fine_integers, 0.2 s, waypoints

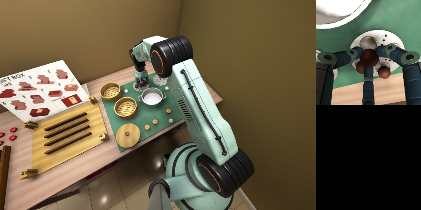R 587 226 68, 0 0 -100, 51 86 0, 26, tips 0 -19 146, 19 11 146, -18 11 146. Base. Camera 33 199 705, 48 -8 -87, -16 -99 0
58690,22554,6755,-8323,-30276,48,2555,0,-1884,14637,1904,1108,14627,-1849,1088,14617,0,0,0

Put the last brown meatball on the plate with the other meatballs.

58614,22413,4164,-8435,-30299,-37,1125,0,-1268,14427,1196,605,14324,-1235,681,14295,3,2,0
